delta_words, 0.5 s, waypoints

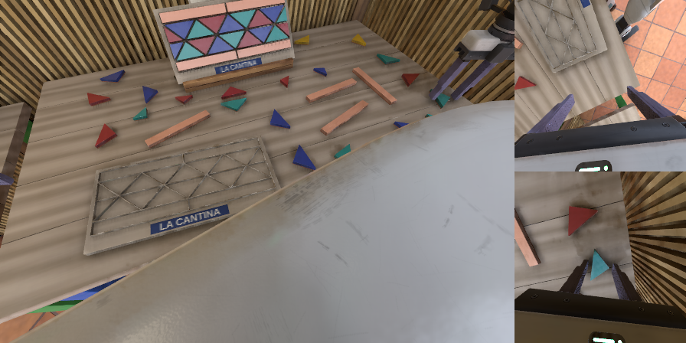R 572 400 516, 0 100 0, 100 0 -1, 58. L -440 302 98, 0 100 0, 4 0 -100, 128. Base. Camera 1270, 0 86 52, 100 0 0

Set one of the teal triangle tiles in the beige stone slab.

R up 1 tipaway 0 close 27 L right 0
